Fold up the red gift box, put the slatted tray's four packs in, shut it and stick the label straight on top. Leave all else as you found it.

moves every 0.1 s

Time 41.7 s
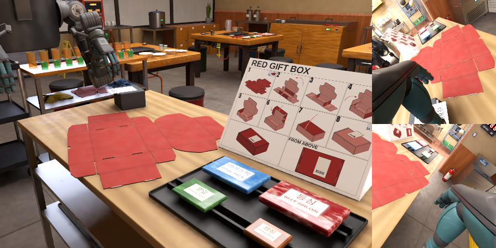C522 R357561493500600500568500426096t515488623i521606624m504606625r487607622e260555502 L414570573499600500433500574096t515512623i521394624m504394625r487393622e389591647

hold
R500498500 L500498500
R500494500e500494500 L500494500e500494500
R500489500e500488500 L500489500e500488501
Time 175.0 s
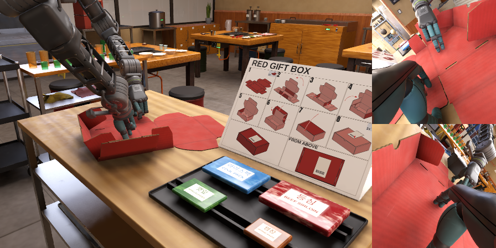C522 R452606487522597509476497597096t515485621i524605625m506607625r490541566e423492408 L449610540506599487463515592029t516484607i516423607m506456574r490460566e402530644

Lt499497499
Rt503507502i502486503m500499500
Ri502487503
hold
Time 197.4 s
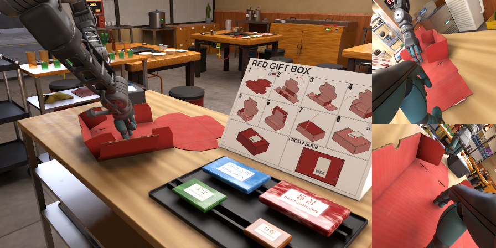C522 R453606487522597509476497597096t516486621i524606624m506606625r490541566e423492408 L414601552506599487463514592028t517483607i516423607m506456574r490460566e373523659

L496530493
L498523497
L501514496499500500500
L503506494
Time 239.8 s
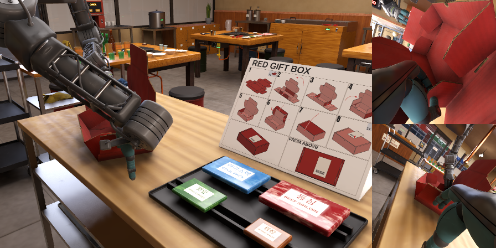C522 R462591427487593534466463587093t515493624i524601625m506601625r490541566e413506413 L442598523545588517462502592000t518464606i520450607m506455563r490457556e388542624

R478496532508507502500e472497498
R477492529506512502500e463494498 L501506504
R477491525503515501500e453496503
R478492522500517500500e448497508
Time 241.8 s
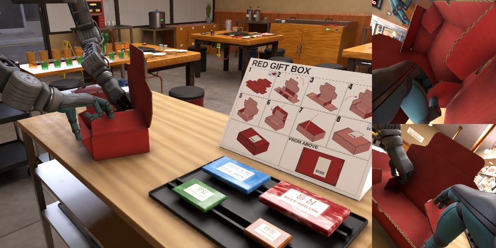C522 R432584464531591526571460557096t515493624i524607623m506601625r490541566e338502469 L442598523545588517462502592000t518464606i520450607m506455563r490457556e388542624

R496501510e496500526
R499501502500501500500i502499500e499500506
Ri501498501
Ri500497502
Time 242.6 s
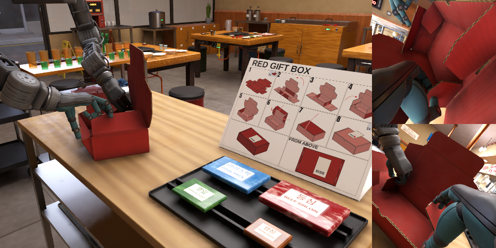C522 R431584465532591525573459555095t515493624i525605624m506601625r490541566e337502476 L442598523546587517462502592000t518464606i520450607m506455563r490457556e388542624

Ri499493502
Ri499493502
Ri499493502
hold
R500500501i500494501
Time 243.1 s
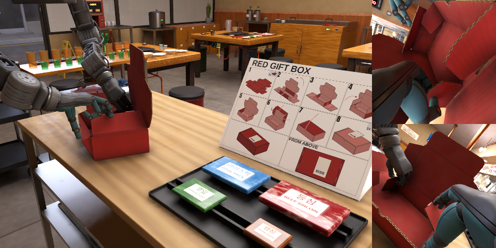C522 R431584466533591525573459555093t515493624i524602626m506601625r490541566e337502476 L442598523546587517462502592000t518464606i520450607m506455563r490457556e388542624

hold
R497504500501501498500
R492510498504503494500e501503502
R494513499505503493500e503505497
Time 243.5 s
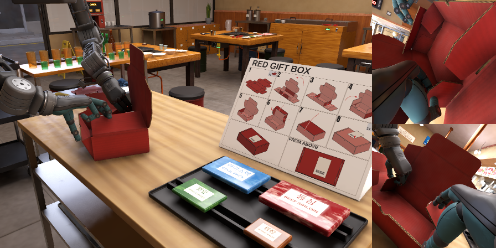C522 R430585465537589527572454552093t515492624i524600626m506601625r490541566e337502477 L442598523546588517462502592000t518464606i520450607m506455563r490457556e388542625

R501511501504502495500i500497501e504506493
R509506503e504505490
R512504504500500499500e503503489
R513503506499500500500e503501488
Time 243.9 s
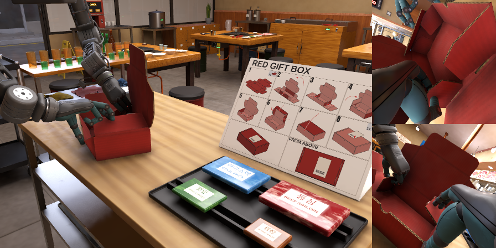C522 R433588466542586529570449549093t515492624i523599626m506601625r490541566e338504473 L442598523546587517462502592000t519464606i520450607m506455563r490457556e388542625

R513503507499500501500i500499500e502500487
R510502506e502500490
Ri501500500
R502502503
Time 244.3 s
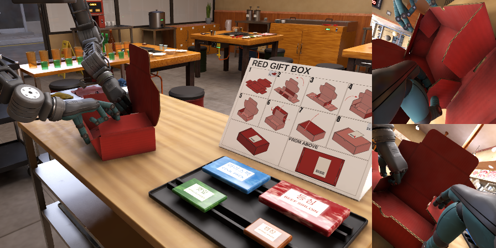C522 R436588467542586529571449549093t515492624i523599626m506601625r490541566e339504470 L442598523546587517462502592000t519464606i520450607m506455563r490457556e388542625

Ri501501500
Ri501500500m500498500
R501500500500500499500i501496500m500494500
R502496497502501497500e500500496
R503495496503500496500i501496500m500495500e502500491
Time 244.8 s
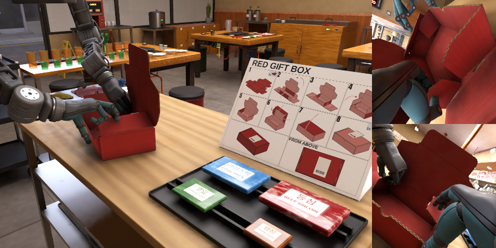C522 R437587467544585530570447548090t515492624i524598625m506596625r490541566e339504469 L442598523545587517462502592000t519464606i520450607m506455563r490457556e388542625

R503496497504498495500i500495500m500497500e504503489
R504498499504497495500t500502500i500499500m500499500e505504489
R504500501503497495500t500517503i500493501m500493500r500500499e505504489
R504500501503497496500t500531502i499486501m500486499r500500497e506505492
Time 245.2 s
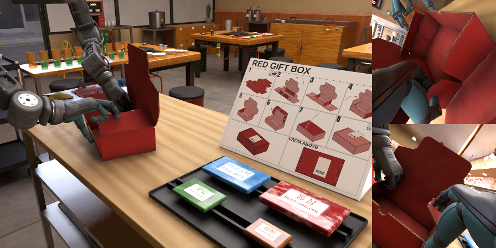C522 R439586466549580536564440547083t516496625i524596625m506592625r490541566e341506465 L442598523545587517462502592000t519464606i520450607m506455563r490457556e388542625

R504501501503497496500t501538500i499482501m500483498e506508495
R503501501502498496500t501523500i499489501m500492499r500500497e505507498
Rt501511497i500491499m500495499r500500497
Rt501514494i500480497m500483499
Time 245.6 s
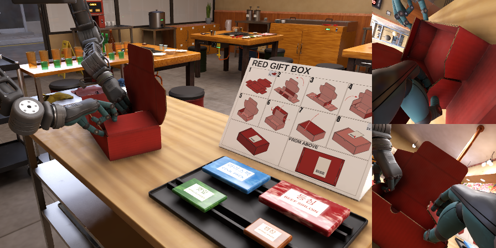C522 R440586466551576540560435547042t515523626i522582626m506578624r490541562e343508463 L442598523545587517462502592000t520464606i520450607m506455563r490457556e388542625

Rt501507496i501483498m500486500r500500497
Rt500500499i501491499m500493501
Rt500497500r500501498
Rt500496501m500502501
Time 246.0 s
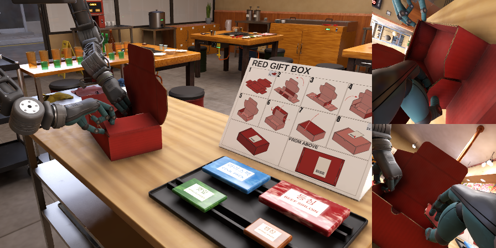C522 R440585467551576540560435547026t515527623i523569625m506566624r490541558e343508463 L442598523545587517462502592000t520464606i520450607m506455563r490457556e388542625

R501501501t500496500i500501500r500501500
Rt500496501m500502501r500500501
R501503501t500496500r500499502
R500506500i500501500r500499503
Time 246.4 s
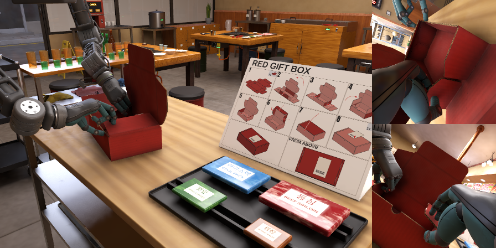C522 R440586467551576540560435547032t515522624i523570625m506567625r490541560e343508463 L442598523545587517462502592000t520464606i520450607m506455563r490457556e388542625

R500509500t500493501i500508501m500510500r500499506 Lt503480488
R499511500t500482501i500522501m500522500r500499506
R500512501t500481500i500521500m500525499
R500512501i500516499m500524498
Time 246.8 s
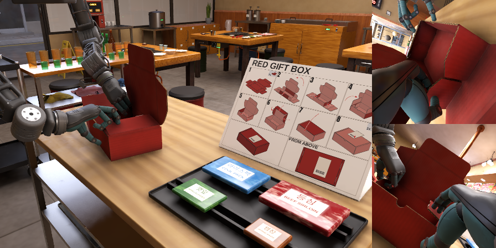C522 R440591467552576540559435547072t515504625i523592625m506591625r490540566e345511464 L442598523545587517462502592000t519464606i520450607m506455563r490457556e388542625

R500508501i500508499m500508500
Rt500498500m500499500
Ri501501500m500494501
Ri501499500
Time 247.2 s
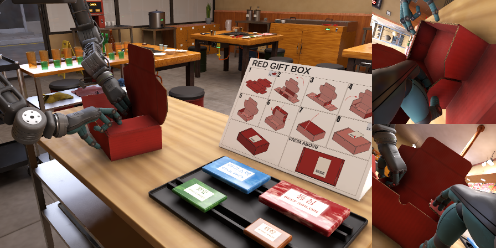C522 R440592467552576540559435547080t515501624i524597625m506595625r490540566e345512464 L442598523545587517462502592000t519464606i520450607m506455563r490457556e388542625

Ri501498500
R499501499i501497500
R498502499500500501500m500498500
R499502499497499505500i500496500m500497500
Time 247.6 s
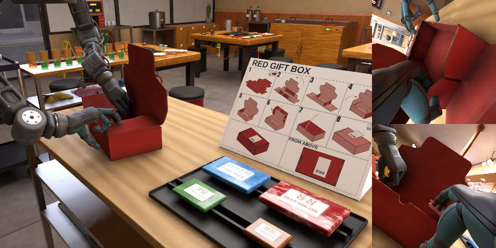C522 R440592467551576540560435547079t515501624i524596625m506595625r490540566e345512464 L442598523545587517462502592000t519464606i520450607m506455563r490457556e388542625

R500501501491498510500i500496501
R500500501488497514500i499496501m500496500e493479478
R501500501488496515500
R501501500487495514500i499500500e501482471
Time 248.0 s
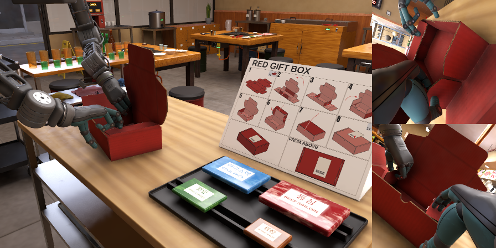C522 R439593467532590528568457559076t515501624i524592625m506593625r490540566e343505456 L442598523545587517462502592000t519464606i520450607m506455563r490457556e388542625

R502502499487494514500i500501500m501497501e503490480
R503502498488493513500m501497501e506496483
R505501497488491511500e510498479
R505501497488488510500e513503481
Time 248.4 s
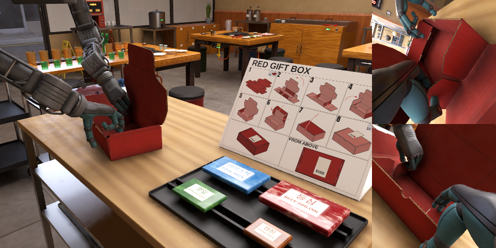C522 R440594466513598514565481573076t515501624i524593625m507592626r490540566e346502447 L442598523545587517462502592000t519464606i520450607m506455563r490457556e388542625

R505501497489486509500e514511489
R507501497491484507500e514518497
R508500498494483505500m499500500e515521501
R508500498495482503500e516522503 Lt502481488i504516488
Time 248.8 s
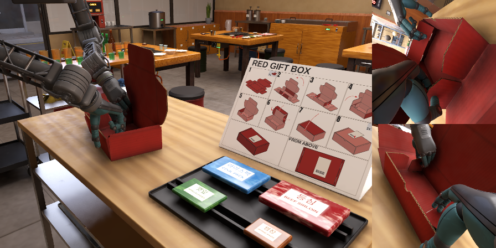C522 R442594464503600505550494586076t515501624i524593625m507591626r490540566e352508445 L442598523545587517462502592000t519464606i520450607m506455563r490457556e388542625

R508500498496481502500e518520498
R508500498496481502500m499501500e521513487
R509499498496481501500e523506479
R508499498497481501500m499501500e525503477
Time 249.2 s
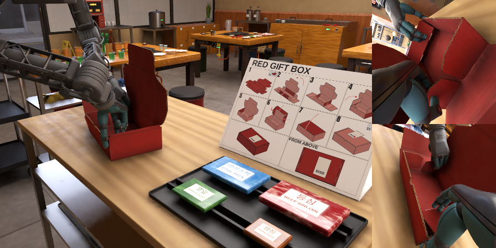C522 R446594463501600499521501598076t515501624i524593625m506592625r490540566e360514440 L442598523545587517462502592000t519464606i519450607m506455563r490457556e388542625

R508500499498481501500
R508501500499481501500m500501500
R509501501501481501500
R509501502502481501500
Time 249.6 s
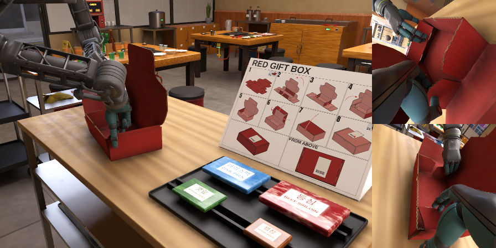C522 R449594463500600499492501600077t515501624i524593625m506593625r490540566e371515432 L442598523545587517462502592000t519464606i519450607m506455563r490457556e388542625

R509501502502481501500
R508501502502481501500
R508501501502481501500
R509502501502481501500
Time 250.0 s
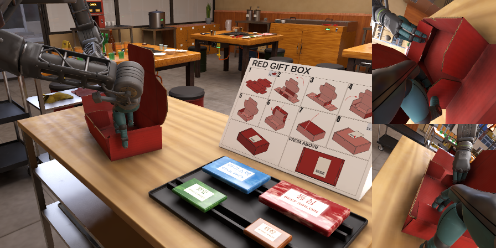C522 R453594464499600501465498594077t515501624i524593625m506593625r490540566e383516426 L442598523545587517462502592000t519464606i519450607m506455563r490457556e388542625

R509501502502481501500
R506501501501486500500m500499500
hold
hold
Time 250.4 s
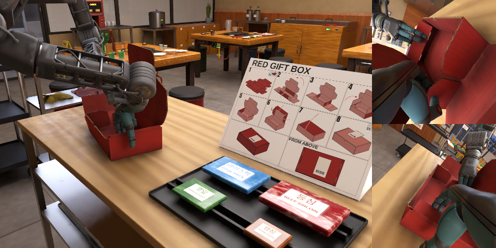C522 R455594465498600503450497587077t515501624i524593625m506593625r490540566e391517423 L442598523545587517462502592000t519464606i519450607m506455563r490457556e388542625

R500500500m500499500
Rt500503500
R500501500502500501500t500506500
R499501500503500502500
R499501500504501502500t500505500
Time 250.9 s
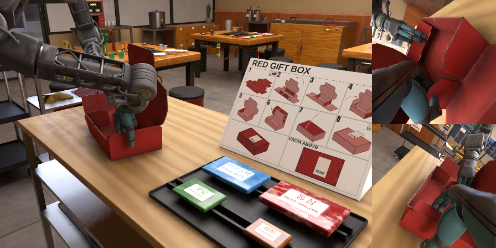C522 R455594465497600505450494587072t515506624i524593625m506593625r490540566e392517423 L442598523545587517462502592000t519464606i519450607m506455563r490457556e388542625

R499501500504501502500t500505500
R500501500504500502500t500505500 Lt501481488
R500501500503500502500t500504500
R500501500503500502500t500504500
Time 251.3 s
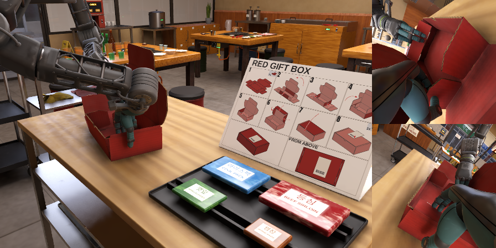C522 R455594465494599512451487586066t515511624i524593625m506593625r490540566e393518424 L442598523545587517462502592000t519464606i519450607m506455563r490457556e388542625

R500501500503500502500t500504500
R500500500503500502500
R500500500503500502500t500503500
R500500500503500502500
